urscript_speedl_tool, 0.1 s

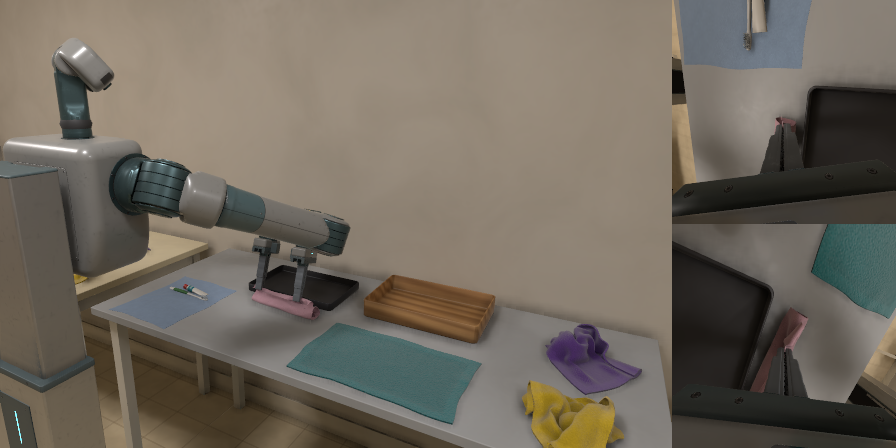R -123 683 1461, -16 94 -29, -27 -32 -91, 2. L -262 684 1555, -16 94 -29, 27 33 91, 2. Base. Camera 1532, 0 28 96, 100 -1 0

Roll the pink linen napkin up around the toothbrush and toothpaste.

speedl(in_tool([0.000, 0.000, 0.000, 0.00, 0.00, 0.00]), a=5) # right
rq_move(248) # right
speedl(in_tool([0.000, 0.000, 0.000, 0.00, 0.00, 0.00]), a=5) # left
rq_move(254) # left
set_base([0.000, 0.000, 0.00])
